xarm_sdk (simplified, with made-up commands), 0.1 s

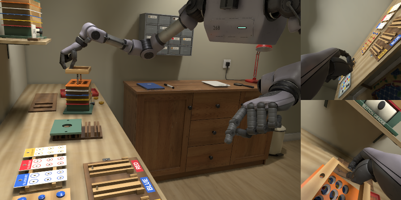R 543 -604 219, 3 1 -100, 92 -40 2, 1, tips 15 40 124, 21 56 125, 5 56 125, -12 43 56, -28 40 51. L 472 387 185, 43 30 -85, -90 25 -36, 0, tips 32 -78 94, 26 -110 121, 5 -40 64, -11 -38 59, -27 -36 54. Base. Camera 927 622 396, -58 -77 -26, -81 59 5
right.set_servo_cartesian([543.1, -604.0, 219.3, 178.9, -1.1, 66.3])
right.set_gripper_position(11)
right.move_thumb(14.8, 39.8, 123.6)
right.move_index(21.3, 56.4, 125.1)
right.move_middle(5.0, 55.6, 124.7)
right.move_ring(-11.8, 42.9, 56.1)
right.move_little(-27.8, 40.4, 50.7)
left.set_servo_cartesian([471.6, 387.5, 185.1, -157.2, 22.1, -96.9])
left.set_gripper_position(0)
left.move_thumb(32.4, -78.2, 94.0)
left.move_index(26.5, -110.1, 121.2)
left.move_middle(5.0, -40.1, 64.2)
left.move_ring(-11.2, -37.7, 58.9)
left.move_little(-26.8, -36.0, 54.4)
base.move(0.0, 0.0, 0.0)

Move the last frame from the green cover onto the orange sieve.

right.set_servo_cartesian([542.8, -604.1, 214.6, 179.0, -1.1, 66.3])
right.set_gripper_position(0)
right.move_thumb(23.0, 80.9, 97.5)
right.move_index(19.3, 32.5, 112.9)
right.move_middle(5.0, 33.8, 111.8)
right.move_ring(-11.6, 42.5, 56.1)
right.move_little(-27.6, 40.5, 50.7)
left.set_servo_cartesian([471.7, 387.5, 185.1, -157.2, 22.1, -96.9])
left.move_thumb(32.3, -78.2, 94.0)
left.move_index(26.7, -109.6, 121.0)
left.move_middle(5.0, -39.9, 65.0)
left.move_ring(-10.8, -37.7, 58.9)
left.move_little(-26.9, -36.0, 54.3)
base.move(0.1, -0.2, 0.0)
